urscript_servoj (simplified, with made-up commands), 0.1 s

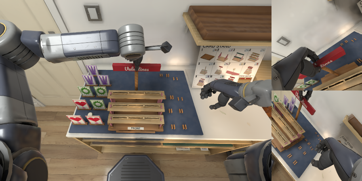R joints 91 56 -57 133 75 -99 8, 339 -290 280, -1 0 -100, 96 29 -1, 33, tips 15 23 124, 21 71 125, 4 70 125, -12 71 121, -27 73 109. L joints 16 102 -87 98 61 -86 84, 507 -6 313, 7 0 -100, -100 -1 -7, 12, tips 14 -33 124, 23 -60 125, 5 -60 125, -10 -43 56, -22 -42 51. Torso joints 631. Base. Head 0 54. Camera 106 -1 682, 58 0 -82, 0 -100 0
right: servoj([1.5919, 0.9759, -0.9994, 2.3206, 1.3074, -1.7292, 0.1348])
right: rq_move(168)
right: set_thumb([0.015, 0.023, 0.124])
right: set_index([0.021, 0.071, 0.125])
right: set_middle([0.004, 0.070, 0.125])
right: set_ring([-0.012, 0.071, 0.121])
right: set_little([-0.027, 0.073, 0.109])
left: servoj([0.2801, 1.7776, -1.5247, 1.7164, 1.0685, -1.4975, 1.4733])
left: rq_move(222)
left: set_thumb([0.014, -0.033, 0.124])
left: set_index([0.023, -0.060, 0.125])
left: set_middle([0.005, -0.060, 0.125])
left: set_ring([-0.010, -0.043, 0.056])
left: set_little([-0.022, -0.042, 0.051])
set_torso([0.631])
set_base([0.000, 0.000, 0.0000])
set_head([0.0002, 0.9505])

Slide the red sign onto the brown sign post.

right: set_thumb([0.015, 0.022, 0.125])
right: set_middle([0.004, 0.071, 0.125])
right: set_little([-0.027, 0.073, 0.110])
left: servoj([0.2812, 1.7765, -1.5330, 1.7179, 1.0660, -1.4918, 1.4796])
left: rq_move(254)
left: set_thumb([0.017, -0.057, 0.115])
left: set_index([0.021, -0.048, 0.121])
left: set_middle([0.006, -0.049, 0.119])
left: set_ring([-0.011, -0.042, 0.056])
